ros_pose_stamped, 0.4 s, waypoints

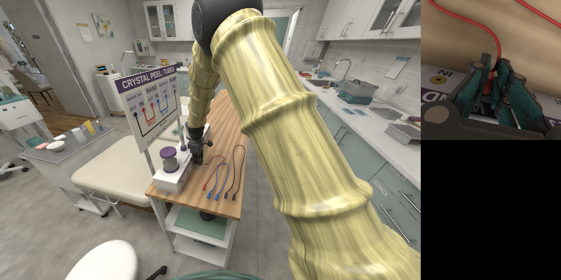R 744 -49 51, 0 0 -100, -91 42 -1, 12. Base. Camera 138 -15 622, 81 -14 -57, -17 -99 0
pose: {position: {x: 0.7438, y: -0.0486, z: 0.0510}, orientation: {x: -0.537, y: 0.844, z: -0.002, w: 0.001}}
gripper: {position: 0.0123}
base: {forward: 0.0000, left: 0.0000, turn_left: 0.000}

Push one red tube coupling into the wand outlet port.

pose: {position: {x: 0.7431, y: -0.0487, z: 0.0517}, orientation: {x: -0.537, y: 0.843, z: -0.002, w: 0.001}}
gripper: {position: 0.0376}
